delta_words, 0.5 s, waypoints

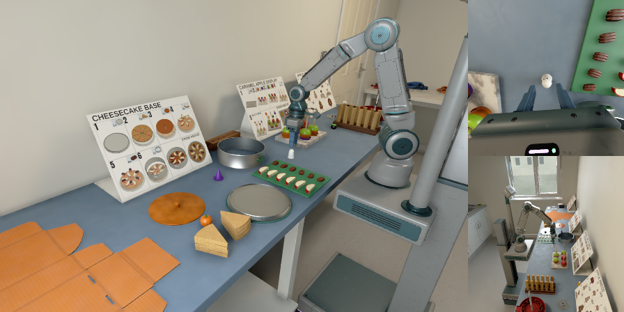R 278 473 1190, 0 100 0, -47 0 -88, 42. Base. Camera 544, 1 42 91, 100 -3 0

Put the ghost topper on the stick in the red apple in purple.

R left 2 down 45 away 1 tipaway 0 B500500500
